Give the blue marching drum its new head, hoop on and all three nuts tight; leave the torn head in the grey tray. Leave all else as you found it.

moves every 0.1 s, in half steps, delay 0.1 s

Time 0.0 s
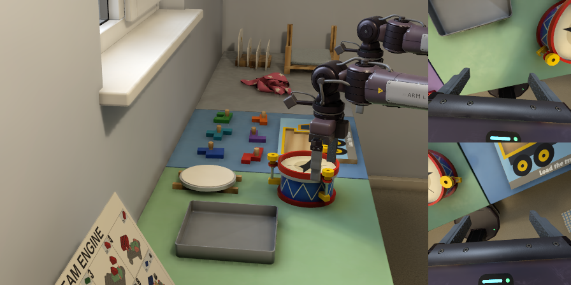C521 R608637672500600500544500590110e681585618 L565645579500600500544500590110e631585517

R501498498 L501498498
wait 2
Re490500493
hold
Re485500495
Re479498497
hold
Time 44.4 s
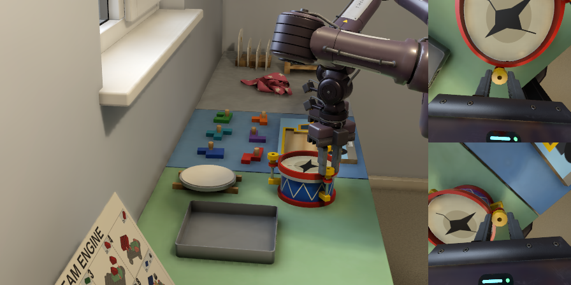C521 R579661650500600500575500566028e621552697 L574660610500600500587500550028e542563550

hold
hold
R501500498500502500511 L501500498500500500511
hold
hold
hold
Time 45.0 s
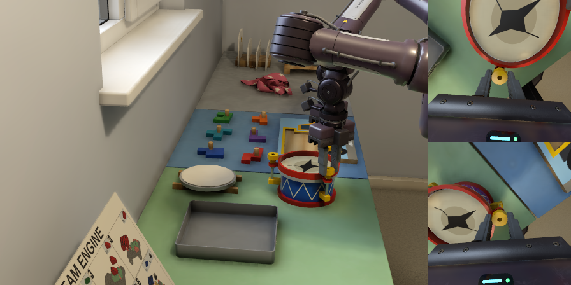C521 R579661650500600500572500570029e621551697 L574660610500600500584500553028e542564550

hold
hold
R501498498500524500500 L502498496500522500500
R502498496500566500500 L501498498500562500500e504480504
R501498498500596500500 L501498498500590500500
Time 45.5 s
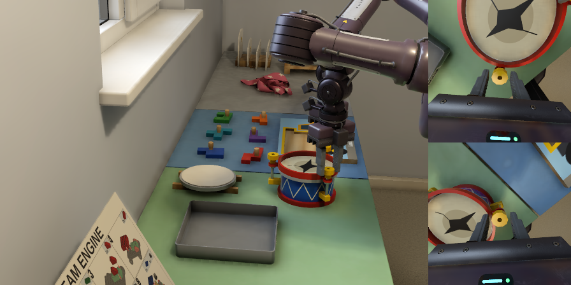C521 R579661650500600500586500551039e621553698 L574660610500600500594500534039e543562550

R501498498500606500500 L503498499500598500500
R501498498500608500500e500514504 L503498499500600500500e507476508
R502498496500608500500 L501500498500598500500
R501498498502608501500 L501500498500598500500e509472509
R501500498500608500500 L502498496500598500500
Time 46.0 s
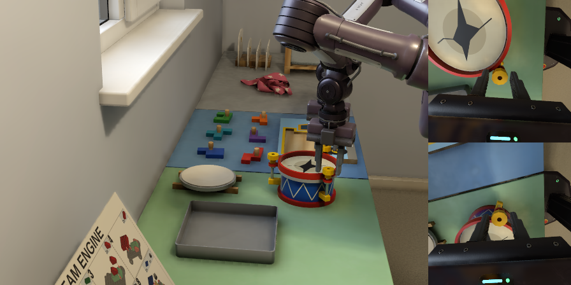C521 R579661650500600499593500463039e622556699 L574661610500600500588500453039e544557552

R501500498500608500500 L501498498500600500500
R501498498500606500500 L501500498500600500500e510474507
R501498498500606500500 L501498498501598498500
R502500496500608500500e499510502 L501498498500598500500
R501498498502608501500 L501498498502600501500
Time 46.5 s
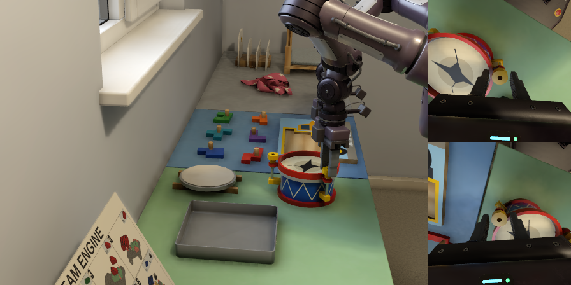C521 R579661650500600499518499402039e623562701 L574660610500600499514499401039e547549555

R501498498502606501500 L502498496500600500500e517472511
R502500496500608500500 L502500496500598500500
R501498498500608500500 L501500498500598500500
R501498498500608500500e497510501 L501498498500598500500e518474513
R501498498500608500500e496498498 L501498498501598498500
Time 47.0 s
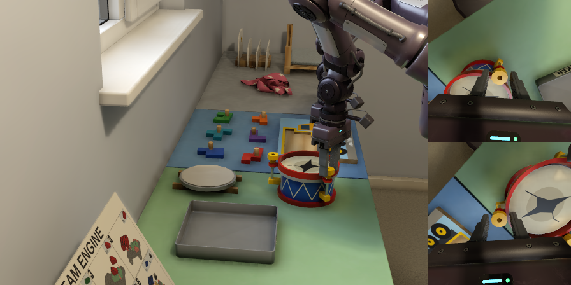C521 R579661650500600500426500433039e624566702 L574661610500600499428499430039e552542558

R501498498500608500500e496488496 L501498498501600498500
R501498498500606500500 L501500498500600500500
R502498496500606500500 L501498498500598500500e525476517
R502500496500608500500e495502497 L501498498500598500500
R501500498500608500500e494490495 L502500496500600500500
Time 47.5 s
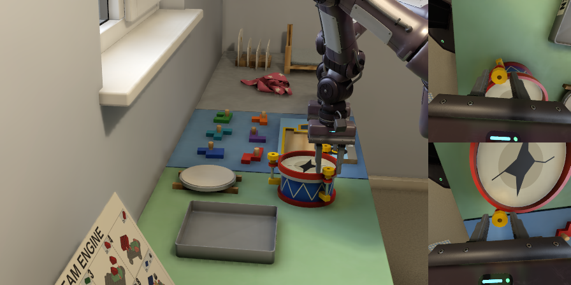C521 R579661650500600500404500528039e624566702 L574660610500600499401500516039e558535562

R501498498500608500500 L502500496500600500500
R501498498500608500500 L501498498501598498500e507494504
R501498498500608500500e496502498 L501498498501598498500e495502497
R501498498500582500500e494486495 L499498497500576500500e489508495
R502498496500540500500 L499500497500536500500
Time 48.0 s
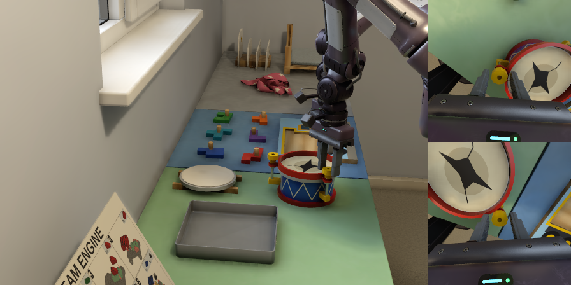C521 R579661650500600500472500596039e623565702 L574660610500600500453500588039e562531564

hold
L503498499502500501500
R501500498
L501498498500500500500
hold
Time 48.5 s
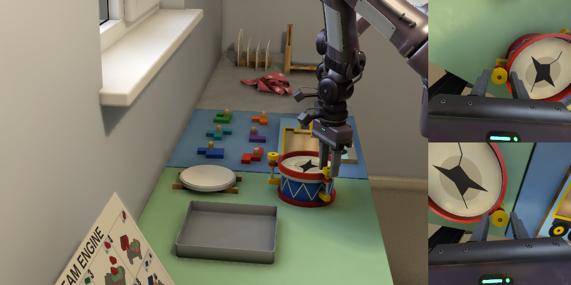C521 R579661650500600500481500598039e623564702 L574660610500600500461500592039e561532564

hold
R501498498500500500461 L502500496500500500461
hold
hold
hold
hold
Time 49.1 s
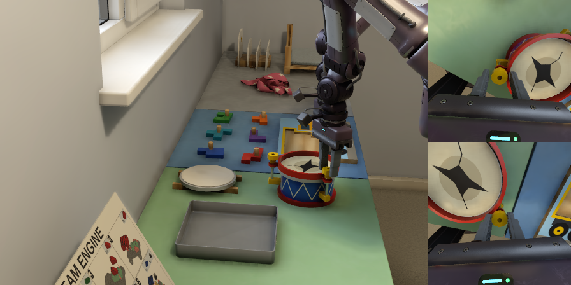C521 R579661650500600500481500598028e623564702 L574660610500600500461500592031e561532564

hold
hold
hold
R502498496500476500500 L501498498500478500500
R502498496500432500500 L501498498500440500500
R502498496500402500500e493484492 L501498498502414501500
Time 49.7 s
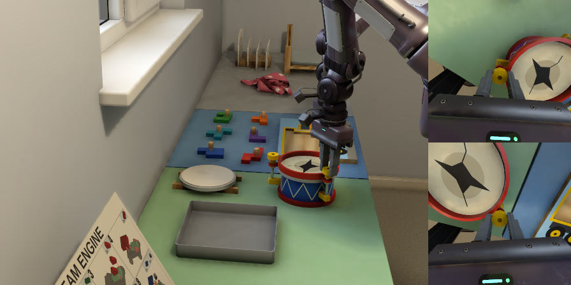C521 R579661650500600500467500595027e623564702 L574660610500600500450500586027e561532563

R502498496500394500500 L501498498502404501500
R501498498500394500500 L501498498500404500500
R501498498500392500500e493484492 L501498498500404500500
R501498498500392500500 L501498498499404502500
R501498498500392500500 L501498498499404502500
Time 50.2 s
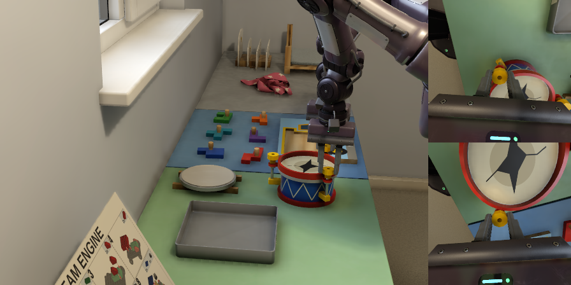C521 R579661650500600500403500523027e622560700 L574660610500600500401500514027e554539559

R502498496500392500500e493484492 L501500498500404500500e485524490
R502498496500392500500 L501500498499404502500
R502498496500392500500 L501498498499406502500
R501498498500392500500e492482489 L501498498500404500500
R501498498500394500500 L501498498500404500500
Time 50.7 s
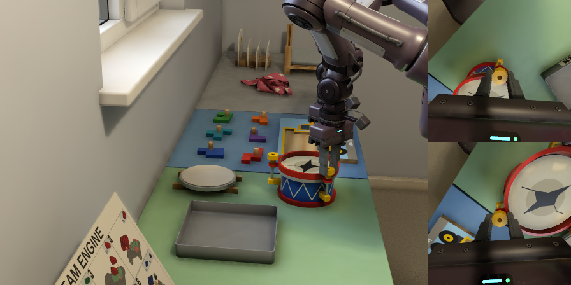C521 R579661650500600500429500429027e622556699 L574660610500600500427500431027e549546556

R502498496500394500500 L501498498499404502500
R502498496500392500500e498502499 L501498498500404500500e489522495
R502498496500392500500 L501498498500404500500
R501498498499392502500 L503498499500404500500
R501498498499392502500e500504500 L503498499500404500500
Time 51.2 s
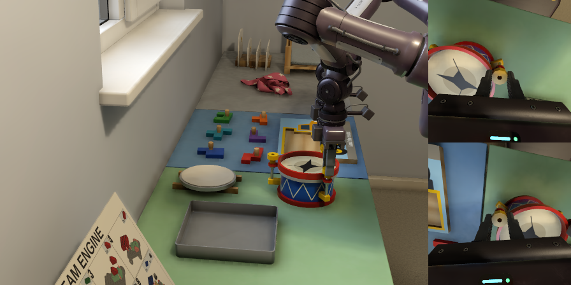C521 R579661650500600500523500403027e621553698 L574660610500600500510500400027e545553553

R502498496500392500500 L503498499500404500500
R502498496500392500500 L503498499500404500500e495524497
R502498496500392500500e499508502 L501498498500404500500
R502498496500392500500 L501498498500404500500
R501498498500394500500 L502498501500404500500e494522495
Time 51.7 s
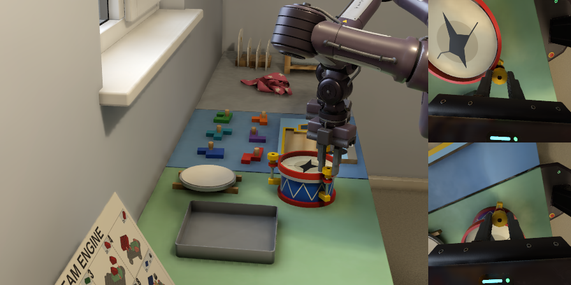C521 R579660650500600500595500468027e621553698 L574660610500600500585500447027e543560551

R501498498500394500500 L503500499500404500500e502500505
R502498496500392500500 L503500499500404500500e501494503
R502498496500392500500 L501498498500406500500
R502498496500416500500 L501494498500426500500
R501498498500460500500 L501484498502464501500
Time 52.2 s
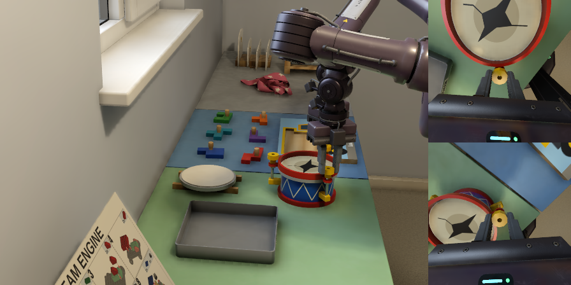C521 R579660650500600500578500562027e620549695 L574660610500600499595500532027e543562551

L501474498e503478495
L501468498e508456497
L503472499e509460500
Le504482500
hold
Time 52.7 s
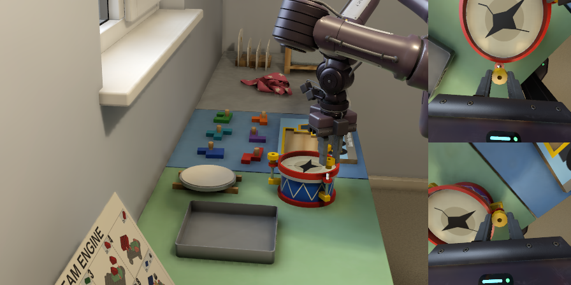C521 R579660650500600500572499569027e620548695 L574654610500600500592500540027e544556550

hold
L501498498
L495496493500522500500
L482496482500560500500
L471502472500586500500e499480470
L461514465500594500500e499482466
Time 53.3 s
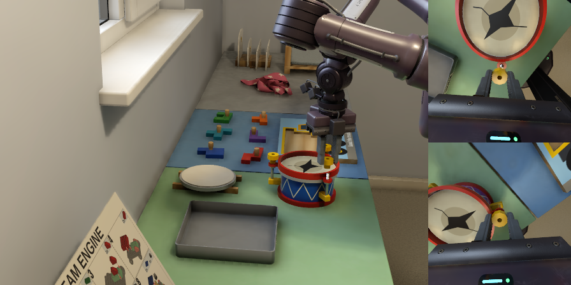C521 R579660650500600500572500569027e620548695 L572653609500600500598500520027e544555547

L460528464500596500500e497490470
L463542466500596500500e496500480
L468548471500596500500e496506489
L469550472500596500500e498506495
L469550473500596500500e498504499
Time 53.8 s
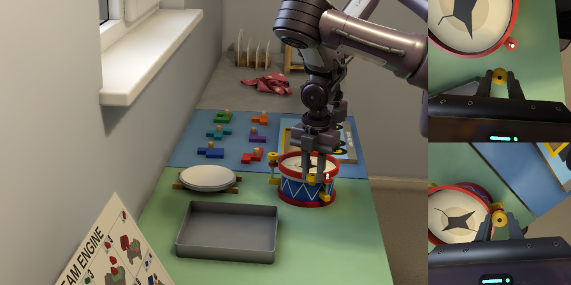C521 R579660650500600501572499569027e620548695 L562662600501600500576499436027e543552541

L469550473502596501500e496514498
L473552473502596501500e486544482
L478554478502596501500e484560479
L486550484500576500500e487560485
L495538493499536502500e491554491
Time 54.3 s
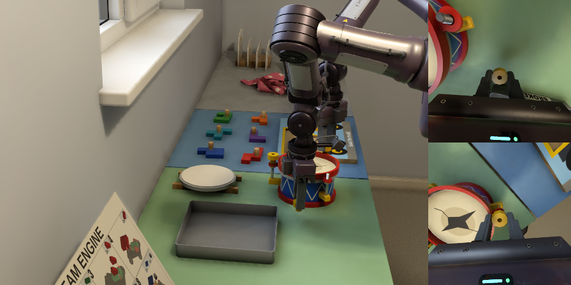C521 R579660650500600501572499569027e620548695 L554677594500600500497500400027e541560538

L501522498e495540493
L501508498500502500500
hold
hold
hold
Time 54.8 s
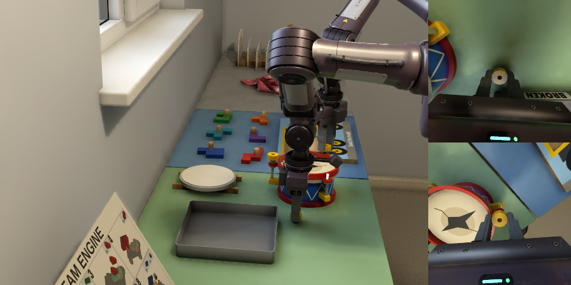C521 R579660650500600501572499569027e620548695 L553683593500600499480500402027e539568536

L503498499500500500519
hold
hold
hold
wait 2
L502490501
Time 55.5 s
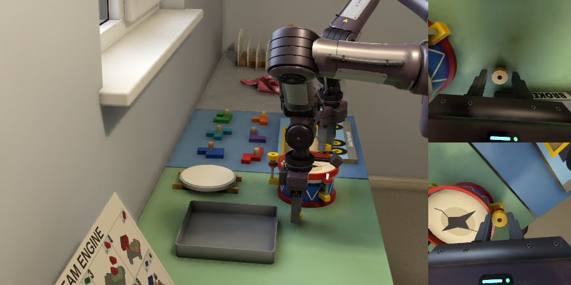C521 R579660650500600501572499569027e620548695 L553683593500600499480499402046e539568536

L502472501
L499456506502522501500
L496446513502562501500
L496440522500592500500
L493440528498600499500e515440528
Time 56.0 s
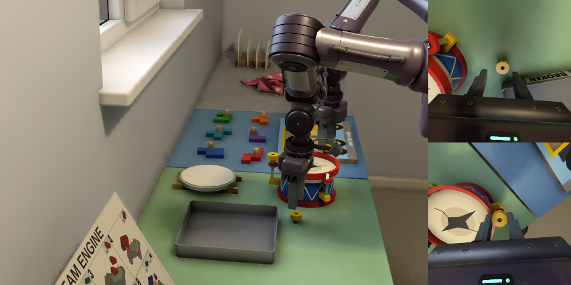C521 R579660650500600501572499569027e620548695 L552673595500600500451500413046e540562535

L493444532500602500500e520440532
L490448538500602500500
L488454543500600500500
L488462547500600500500
L488470552500600500500
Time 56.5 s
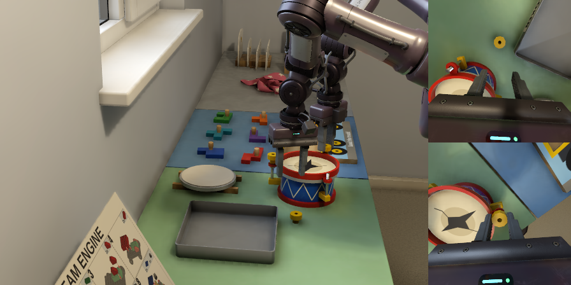C521 R579660650500600501572499569027e619548695 L549659606500600500401500490046e545547544

L487476558500602500500e529472559
L484482559500602500500
L484486559500602500500e523498554
L484488559500600500500e520506550
R502498496 L486490560501600498500e519512552
